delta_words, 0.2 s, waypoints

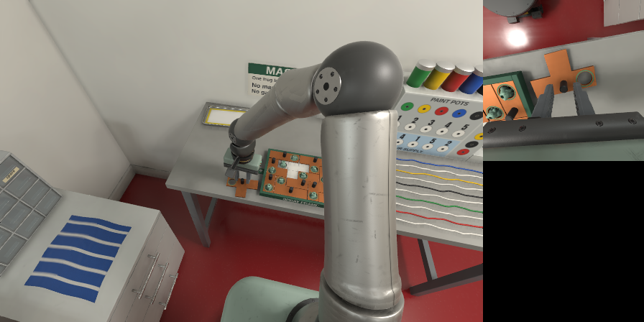R 4 669 446, 0 100 0, -95 0 30, 30. Camera 704, 0 79 61, 100 0 0

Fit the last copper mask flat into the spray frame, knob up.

R right 1 down 14 away 1
